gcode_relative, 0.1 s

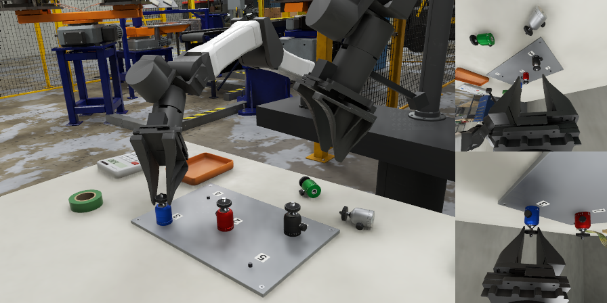R 697 -81 53, 56 57 -60, -70 72 2, 24. L 484 108 133, 45 -21 -87, 41 91 -1, 44. Camera 973 473 354, -57 -75 -34, -78 62 -5

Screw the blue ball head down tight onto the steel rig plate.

T1 G91 G1 X0.1 Y0.0 Z0.0 A-0.4 B0.4 C-10.4 S14.3
T2 G91 G1 X0.1 Y-0.1 Z0.0
